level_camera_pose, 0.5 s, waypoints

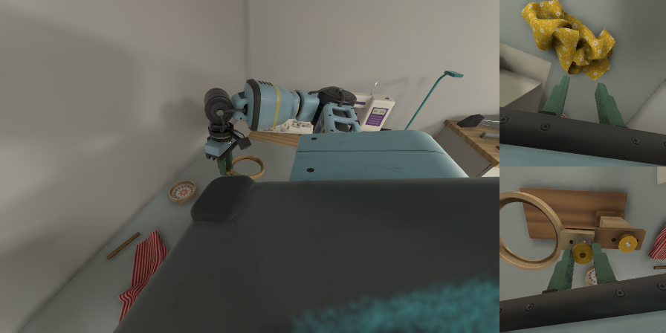R -78 361 416, 0 100 1, -44 1 -90, 27. L -380 386 -233, 0 100 0, -98 0 18, 38. Base. Head -70 40. Camera 602, 0 65 76, 100 0 0
R481590354500600501456501410027 L405596192500600500402500518038 B500500500 E500500

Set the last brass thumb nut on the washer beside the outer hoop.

R481593354500600501456501410014 E501500
